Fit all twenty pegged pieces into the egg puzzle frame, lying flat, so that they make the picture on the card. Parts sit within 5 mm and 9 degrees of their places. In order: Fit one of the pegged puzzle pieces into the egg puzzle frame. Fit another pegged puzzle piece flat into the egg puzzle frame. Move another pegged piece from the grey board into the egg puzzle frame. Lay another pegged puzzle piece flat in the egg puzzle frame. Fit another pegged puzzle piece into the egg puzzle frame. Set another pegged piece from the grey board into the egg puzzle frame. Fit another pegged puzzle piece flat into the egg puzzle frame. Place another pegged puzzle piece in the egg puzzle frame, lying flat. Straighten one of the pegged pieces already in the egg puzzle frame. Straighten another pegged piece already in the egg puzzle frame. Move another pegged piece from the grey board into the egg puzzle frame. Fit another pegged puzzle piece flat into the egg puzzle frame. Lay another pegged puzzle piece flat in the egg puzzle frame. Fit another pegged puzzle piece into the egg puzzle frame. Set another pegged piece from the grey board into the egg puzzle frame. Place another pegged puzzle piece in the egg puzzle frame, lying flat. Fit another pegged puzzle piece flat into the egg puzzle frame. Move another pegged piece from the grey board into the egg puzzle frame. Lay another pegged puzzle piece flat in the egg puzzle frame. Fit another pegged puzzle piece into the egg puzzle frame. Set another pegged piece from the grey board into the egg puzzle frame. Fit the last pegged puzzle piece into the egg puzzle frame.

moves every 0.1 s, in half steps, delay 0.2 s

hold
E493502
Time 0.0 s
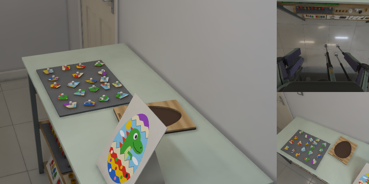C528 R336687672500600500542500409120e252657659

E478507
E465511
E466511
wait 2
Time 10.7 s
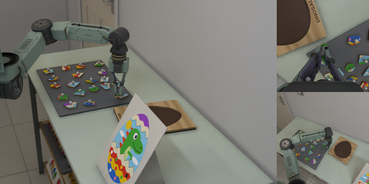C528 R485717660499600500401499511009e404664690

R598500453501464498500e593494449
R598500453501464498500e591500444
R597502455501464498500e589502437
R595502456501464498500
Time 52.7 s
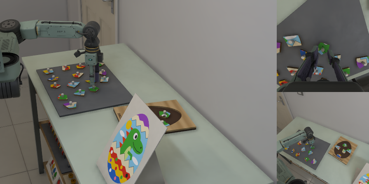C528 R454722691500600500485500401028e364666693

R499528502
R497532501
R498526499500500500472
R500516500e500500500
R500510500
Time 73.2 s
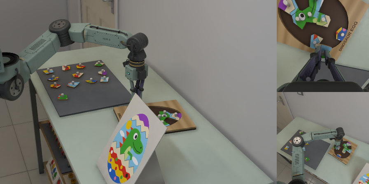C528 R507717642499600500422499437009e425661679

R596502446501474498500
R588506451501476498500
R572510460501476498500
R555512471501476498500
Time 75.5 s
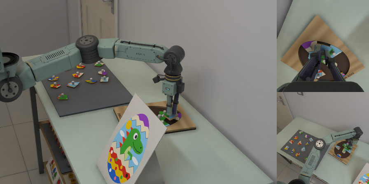C528 R541723623500600500450500413009e455667650

R500518500
R500514500500500500511
hold
hold
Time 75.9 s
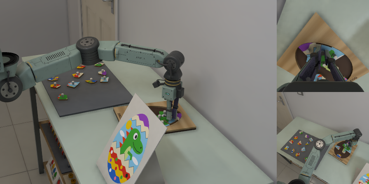C528 R541727623500600500450500413009e455669651

hold
R499510502
hold
hold
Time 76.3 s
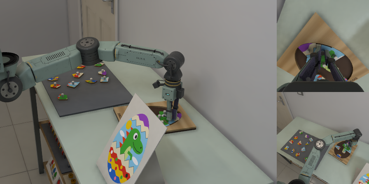C528 R541728622500600500450500413009e455669651

hold
hold
hold
R499502502502498507500
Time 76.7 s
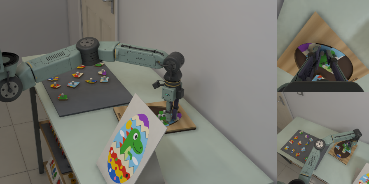C528 R541728623500600500450500413019e455669651

R501498503503498516500
R502498501505500521500
R503498497506500519500
R501500496504500512500
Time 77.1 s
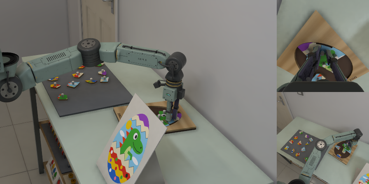C528 R541728623494600502451499413020e457670647

hold
hold
R499498502500500500480
hold
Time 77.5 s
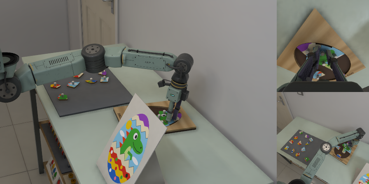C528 R541728623485599504451496413020e462672638

hold
hold
hold
hold
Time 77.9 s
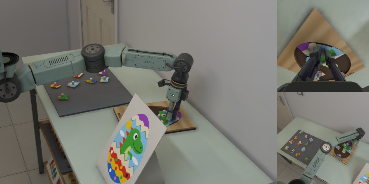C528 R541728623485599504451496413011e462671638

hold
hold
hold
hold
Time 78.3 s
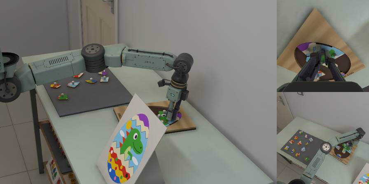C528 R541728623485599504451496413009e462671638

R500494500499500496500
R500488500498502493500
R500484500497502486500
R500488500494500483500
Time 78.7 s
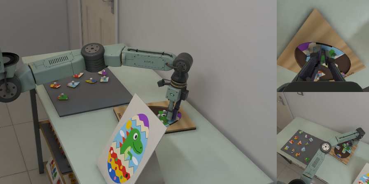C528 R541727623487599504451497413009e461671639

R498490499494500483500e471484549
R498492499496502488500e478484532
R500496500498502493500
hold
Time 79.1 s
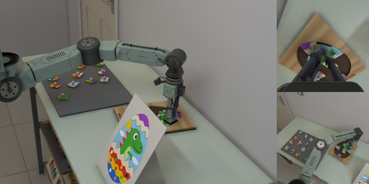C528 R541725623498600500450500414009e456668648

hold
hold
R498504499
R498510499500502500500
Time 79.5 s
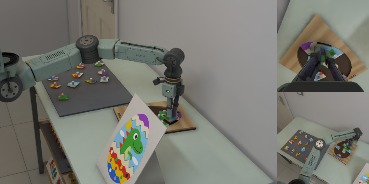C528 R541724623500600500449500414009e455667650

R498516499
R500518500
R500516500
R500512500500500500511
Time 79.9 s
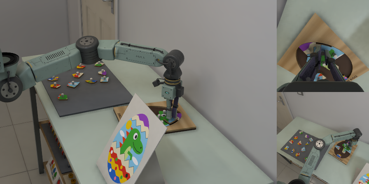C528 R541727623500600500448500414009e455668651

R500506500
hold
hold
hold
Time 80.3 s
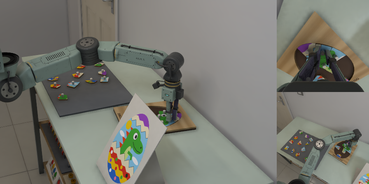C528 R541729623500600500448500414015e455669651

hold
R500482500
R498466499
R490462503
R479474510
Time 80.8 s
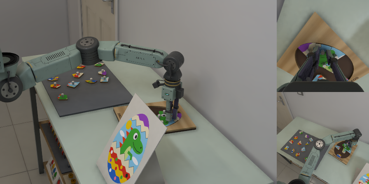C528 R541727623500600500448500414020e455669651

R466488517
R458496521e468484542
R461502520e469486538
R467506516
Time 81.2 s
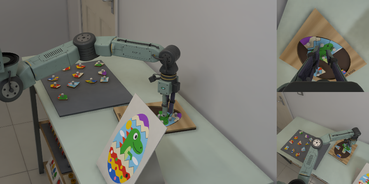C528 R536722625500600500448500414020e452666655

R479510510
R487512506
hold
R498506499
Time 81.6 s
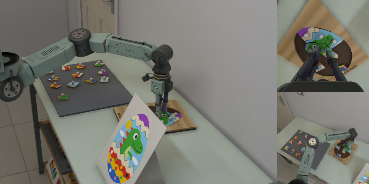C528 R530723628501600500448500414020e446664662

R500514500
R500526500
R500526500
R502518501
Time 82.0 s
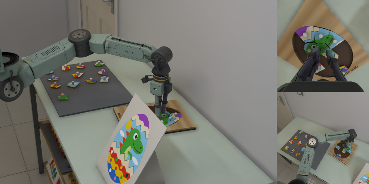C528 R529726628500600500448500414020e446665663

hold
R500502500
hold
R500500500500500500480
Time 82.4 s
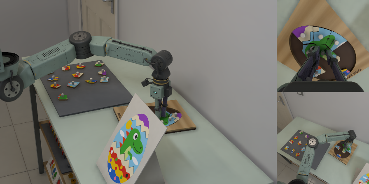C528 R529729628500600500448500414020e446667663

hold
R500500500
hold
hold
hold
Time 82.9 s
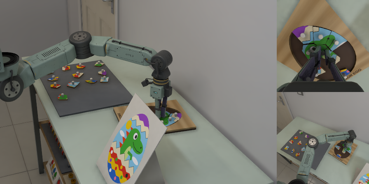C528 R529729628500600500448500414011e446667663

hold
hold
hold
R503500497500502500500
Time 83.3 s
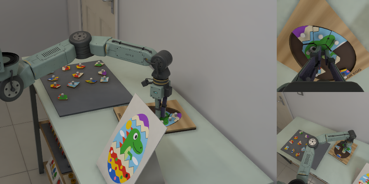C528 R529729628500600500448500414009e446667663

R503500497500504500500
R503500497
R501500498500500500510
hold
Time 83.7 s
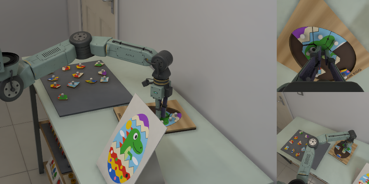C528 R530729628500600500447500415009e446667663

R500500500
hold
hold
hold
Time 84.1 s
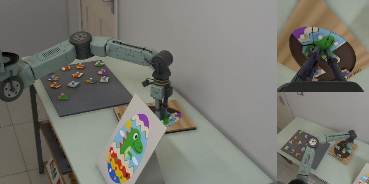C528 R530729627500600500447500415019e446667663

R500480500
R501464503e500480494
R508460513e501478492
R515474529e505490491
R522490538e507502492
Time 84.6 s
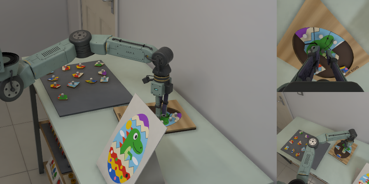C528 R530724628500600500447500415019e446666662

R524504539e510506491
R517510530e506508496
R510510519
R505508508
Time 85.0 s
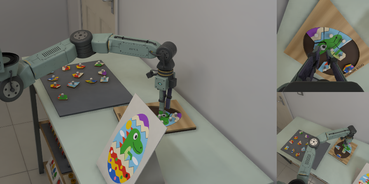C528 R534723635500600500447500415019e448665660

R501506503
R500514500
R500526500
R500526500
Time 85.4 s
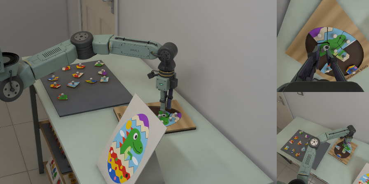C528 R535724637500600500447500415019e448666660

R500518500
R500508500
hold
R500500500
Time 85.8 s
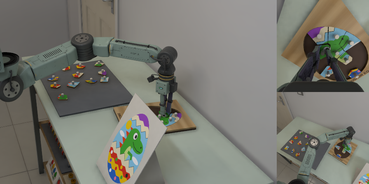C528 R535729637500600500447500415019e448669661

R500498500500500500480
hold
R500500500
hold
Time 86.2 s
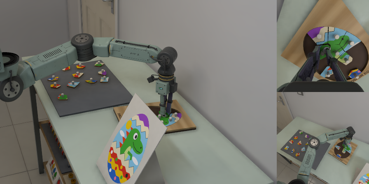C528 R535729637500600500447500415017e448669661

hold
hold
hold
hold
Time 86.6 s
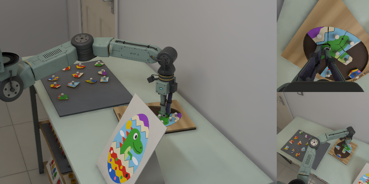C528 R535729637500600500447500415010e448669661

R503500499500498500500
R504500495500496500511
hold
hold
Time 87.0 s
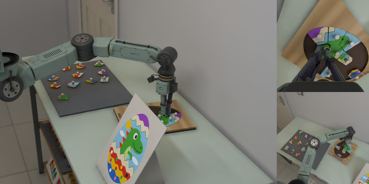C528 R536729637500600500448500415009e448669661

hold
hold
hold
R500480500
R499462504500500500508
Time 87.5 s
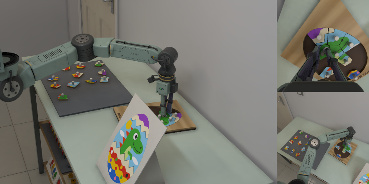C528 R536729636500600500449500414020e449669660

R488450515500504500500e487472506
R475456529500510500500e473472522
R456466550500512500500e457476542
R443478564500512500500e443486556
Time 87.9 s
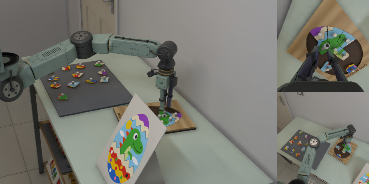C528 R534722638500600500447500415028e448666661

R430486581500514500500e427488565
R424492587499514502500e419490564
R421498588499514502500e419494560
R420500590499514502500e416498555
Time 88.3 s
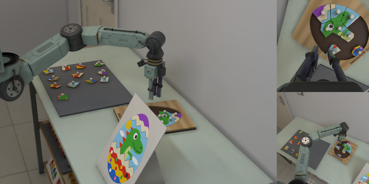C528 R522717652501600500439501421028e436662671

R420500592499514502500e414502550
R423500589499512502500e419502541
R420502590500512500500e416502538
R423500589500514500500e416502531
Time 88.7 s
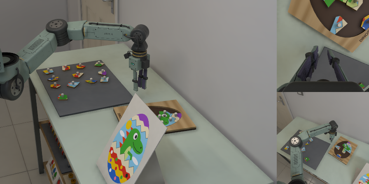C528 R508717668500600500432500426028e419661683

R423500589499514502500e423504525
R421500588499514502500e424506521
R421500588500512500500e426506518
R420500590502512501500e429504513
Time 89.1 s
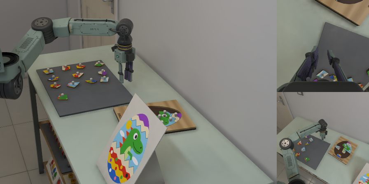C528 R491717687500600500426500433028e401662690

R427502584501514503500e437510509
R431506577499514502500e447508506
R445510563500514500500
R456514550502512501500
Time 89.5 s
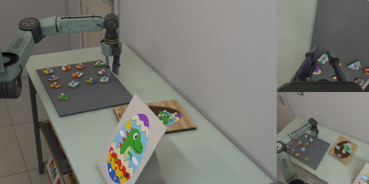C528 R474717707500600500419500442028e386663693

R474516531502510501500
R485518518500506500500
R493516508500504500500
R499512502
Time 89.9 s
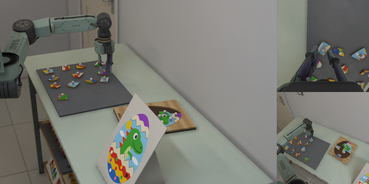C528 R466720716500600500414500448028e379666694

hold
hold
hold
hold
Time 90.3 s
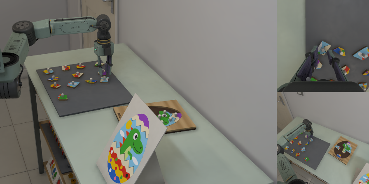C528 R465722717500600500414500449028e378668694

R498514499
R497528501
R497532501
R500526500500500500472e497506501
R500516500
R500508500
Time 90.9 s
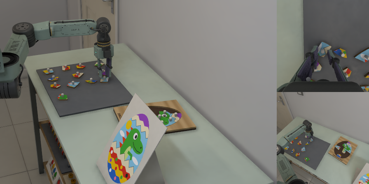C528 R465726717500600500414500449028e377670695

R500504500
hold
hold
hold
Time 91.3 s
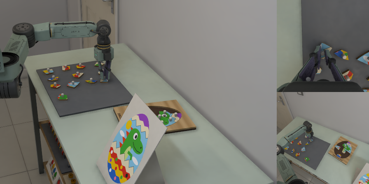C528 R465729717500600500414500449010e377670695

hold
R500482500
R501462498
R508454484500498500500
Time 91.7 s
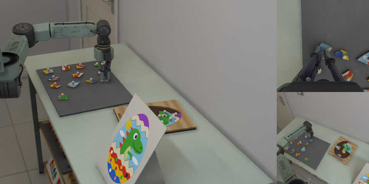C528 R465729717500600500414500449009e377670695

R519458466500496500500
R533468444500496500500e524474494
R543476424500496500500e532472493
R551486408499496502500e541482494
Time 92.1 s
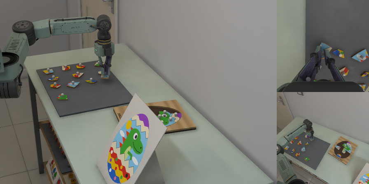C528 R467721714500600500415500448009e378667694

R556494399500496500500e549490494
R557498395500496500500e554490492
R557500395498496499500e559492490
R557500395498496499500e564492487
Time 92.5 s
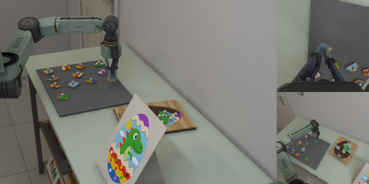C528 R475717699500600500416500446009e387663693

R559500396498496499500e567492484
R558500398500496500500e571492479
R557500397500496500500e573494475
R557500395500496500500e577496470
